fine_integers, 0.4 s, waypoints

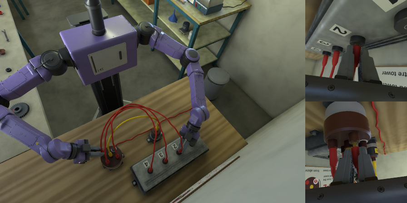R 481 -239 150, 22 69 -69, -96 28 -2, 14. L 667 119 117, 34 -61 -71, 87 49 -1, 14. Base. Camera 775 -194 988, -42 33 -85, 53 85 7
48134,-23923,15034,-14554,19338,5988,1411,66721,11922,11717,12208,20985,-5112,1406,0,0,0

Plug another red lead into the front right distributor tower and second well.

48318,-23829,13341,-14711,19395,5685,0,66749,12083,9416,12156,20826,-5032,9,-9,0,-3
